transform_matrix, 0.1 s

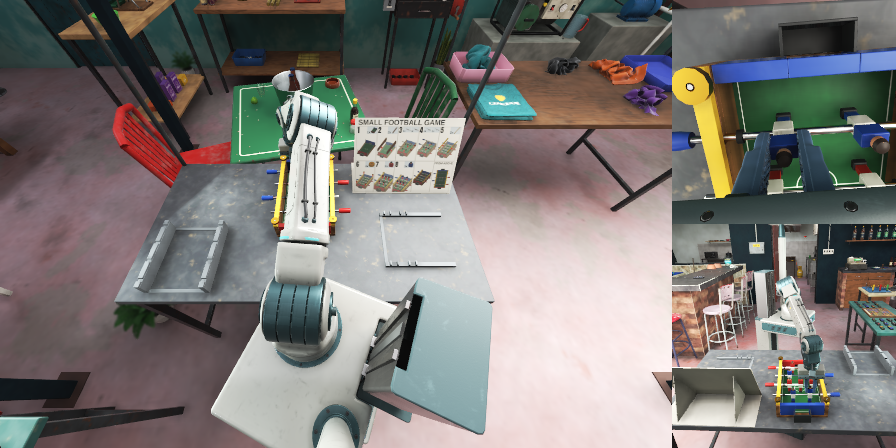R 397 -567 100, 0 -1 -100, -91 -42 0, 22. Base. Head -67 56. Camera -49 84 812, 22 -51 -83, -92 -39 0
matrix: 0.423 -0.906 -0.002 0.397 -0.906 -0.423 -0.006 -0.567 0.004 0.004 -1.000 0.100; gripper: 0.022
base: 0.000 0.000 0.000
head: -1.174 0.979

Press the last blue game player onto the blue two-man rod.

matrix: 0.423 -0.906 -0.001 0.397 -0.906 -0.423 -0.006 -0.567 0.005 0.004 -1.000 0.094; gripper: 0.012
head: -1.173 0.978
